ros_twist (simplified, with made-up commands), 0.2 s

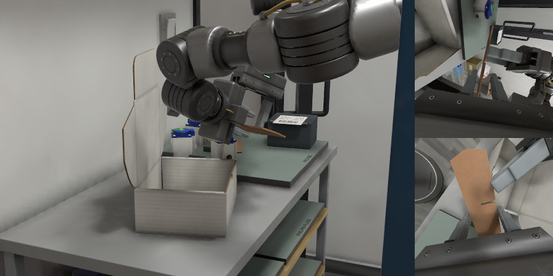R 500 -99 159, 30 29 -91, 82 41 40, 59. L 505 -31 174, -50 -76 -41, -29 -29 91, 30. Base. Camera 573 1090 424, 1 -97 -24, -100 -1 0

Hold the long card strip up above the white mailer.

right_twist: {linear: {x: 0.000, y: 0.000, z: 0.000}, angular: {x: 0.00, y: 0.00, z: 0.00}}
right_gripper: {position: 0.054}
left_twist: {linear: {x: -0.049, y: -0.070, z: -0.038}, angular: {x: -0.04, y: 0.00, z: -0.01}}
left_gripper: {position: 0.030}
cmd_vel: {linear: {x: 0.000, y: 0.000}, angular: {z: 0.00}}
